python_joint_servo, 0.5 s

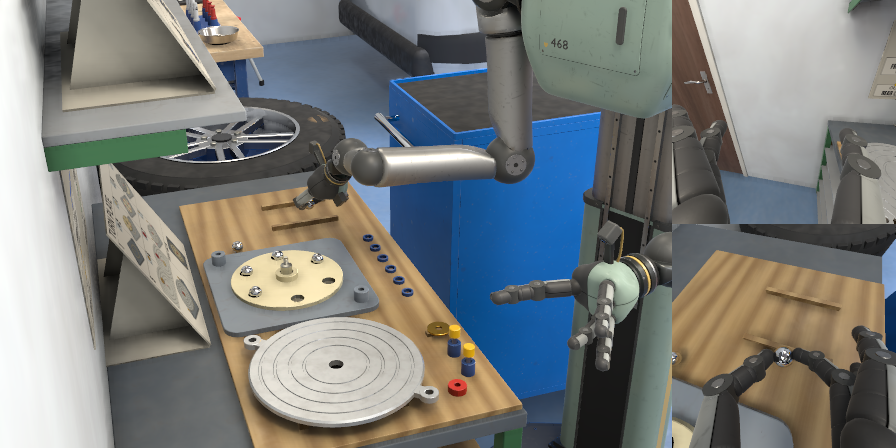R joints -2 -11 35 105 68 -41 74, 279 -594 84, -6 -71 -70, -100 5 4, 19, tips 0 -20 144, 23 81 143, 0 17 146, -23 86 142. L joints -15 2 18 122 -31 -16 99, 577 262 308, 97 -21 -7, -22 -97 -11, 126, tips 0 76 145, 23 -102 129, 0 -74 147, -23 -102 129. Torso joints 865. Base. Camera 1357 813 916, -57 -69 -45, -76 65 -4
right.servo_j([-0.042, -0.187, 0.603, 1.837, 1.192, -0.714, 1.288])
right.gripper.move(0.019)
right.move_thumb(0.000, -0.020, 0.144)
right.move_index(0.023, 0.081, 0.143)
right.move_middle(0.000, 0.017, 0.146)
right.move_ring(-0.023, 0.086, 0.142)
left.servo_j([-0.260, 0.035, 0.321, 2.122, -0.547, -0.284, 1.724])
left.gripper.move(0.126)
left.move_thumb(0.000, 0.076, 0.145)
left.move_index(0.023, -0.102, 0.129)
left.move_middle(0.000, -0.074, 0.147)
left.move_ring(-0.023, -0.102, 0.129)
torso.move(0.865)
base.move(0.000, 0.000, 0.000)

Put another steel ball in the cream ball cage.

right.servo_j([-0.188, -0.181, 0.448, 1.943, 0.961, -0.802, 1.285])
right.gripper.move(0.005)
right.move_thumb(0.000, -0.007, 0.139)
right.move_index(0.023, 0.077, 0.145)
right.move_middle(0.000, -0.003, 0.138)
right.move_ring(-0.023, 0.085, 0.142)
left.servo_j([-0.260, 0.035, 0.320, 2.120, -0.546, -0.283, 1.722])
torso.move(0.866)
